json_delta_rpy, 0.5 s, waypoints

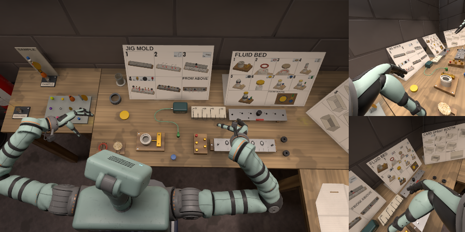R 383 -393 279, 62 50 -60, 32 -87 -38, 81, tips 13 -10 103, 18 89 104, 3 90 105. L 396 204 204, -12 -57 -81, -89 43 -17, 81, tips 13 10 103, 20 -89 104, 5 -89 105. Base. Camera 43 -186 1187, 38 1 -93, 1 -100 0

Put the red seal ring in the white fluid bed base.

{"right": {"position": {"x": -0.2, "y": -0.4, "z": -0.1}, "rotation": {"roll": 0.1, "pitch": 0.0, "yaw": 0.0}}, "left": {"position": {"x": -36.0, "y": -31.9, "z": -91.9}, "rotation": {"roll": 28.0, "pitch": -8.5, "yaw": -49.3}, "thumb": {"thumb_x": 0.0, "thumb_y": -0.1, "thumb_z": 0.0}, "index": {"index_x": 0.1, "index_y": 0.0, "index_z": 0.0}}, "base": {"forward": 0.0, "left": -0.1, "turn_left": 0.0}}
